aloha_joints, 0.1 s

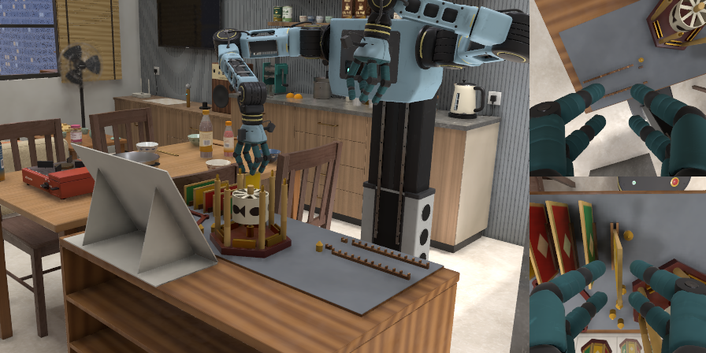R joints 87 61 -115 123 74 -69 -24, 366 -219 168, -1 0 -100, 0 100 0, 22, tips 18 -19 131, 19 20 131, -19 19 131, -19 -19 131. L joints 100 60 -79 124 99 -96 135, 409 186 423, 16 -6 -98, -35 -94 0, 24, tips 19 20 131, 19 -20 131, -19 -20 131, -19 20 131. Torso joints 879. Base. Camera 1582 962 590, -71 -66 -25, -68 73 2
[1.753, 1.043, -1.378, 2.166, 1.720, -1.682, 2.359, 0.21, 0.019, 0.020, 0.131, 0.019, -0.020, 0.131, -0.019, -0.020, 0.131, -0.019, 0.020, 0.131, 1.524, 1.060, -2.001, 2.150, 1.284, -1.200, -0.419, 0.20, 0.018, -0.019, 0.131, 0.019, 0.020, 0.131, -0.019, 0.019, 0.131, -0.019, -0.019, 0.131, 0.879, 0.000, 0.000, 0.000]

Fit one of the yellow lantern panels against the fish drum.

[1.753, 1.043, -1.378, 2.167, 1.721, -1.682, 2.359, 0.21, 0.019, 0.019, 0.131, 0.019, -0.020, 0.131, -0.019, -0.020, 0.131, -0.019, 0.019, 0.131, 1.482, 1.036, -2.016, 2.121, 1.242, -1.162, -0.403, 0.20, 0.018, -0.020, 0.131, 0.019, 0.019, 0.131, -0.019, 0.019, 0.131, -0.019, -0.018, 0.131, 0.879, 0.000, 0.000, 0.000]
